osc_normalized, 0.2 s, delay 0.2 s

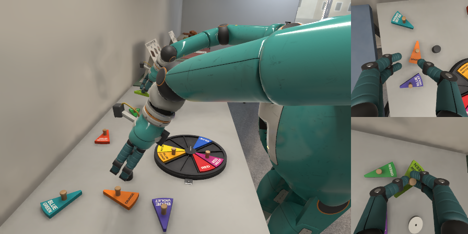R 616 -380 110, 53 -26 -81, 5 -94 33, 4, tips 0 -9 144, 12 9 145, -12 14 146. L 510 279 141, 45 -9 -89, -18 -98 1, 32, tips 0 25 146, 12 -24 147, -12 -24 147. Base. Camera 377 701 460, 6 -91 -41, -99 -9 5

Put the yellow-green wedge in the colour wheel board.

[-0.160, 0.293, 0.003, -0.018, -0.004, 0.032, 1.00, 0.000, 0.000, 0.000, 0.000, 0.000, 0.000, 0.000, 0.000, 0.000, 0.000, 0.000, 0.000, 0.000, 0.000, 0.000, 0.49, 0.000, 0.000, 0.000, 0.000, 0.000, 0.000, 0.000, 0.000, 0.000, 0.000, 0.000, 0.000]
